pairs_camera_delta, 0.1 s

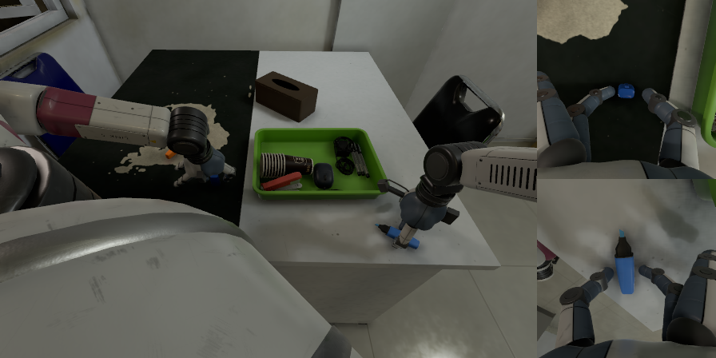R 315 130 585, 0 67 75, 56 -62 55, 36, tips 0 -28 145, 23 99 133, 0 26 147, -23 99 133. L -151 -3 683, 1 37 93, 100 1 -2, 40, tips 0 33 145, 23 -102 130, 0 -25 146, -23 -99 132. Camera 540, 0 -67 -75

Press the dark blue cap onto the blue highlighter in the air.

R: position x=+0 y=+3 z=+3 rotation rx=+0.0 ry=+0.1 rz=+0.0 grip=-23 thumb thumb_x=+0 thumb_y=+12 thumb_z=+0 index index_x=+0 index_y=+4 index_z=-4 middle middle_x=+0 middle_y=-12 middle_z=+0 ring ring_x=+0 ring_y=+4 ring_z=-4 | L: position x=+0 y=+0 z=+0 grip=-9 thumb thumb_x=+0 thumb_y=-4 thumb_z=+0 index index_x=+0 index_y=+0 index_z=-1 middle middle_x=+0 middle_y=-2 middle_z=+0 ring ring_x=+0 ring_y=-3 ring_z=-3
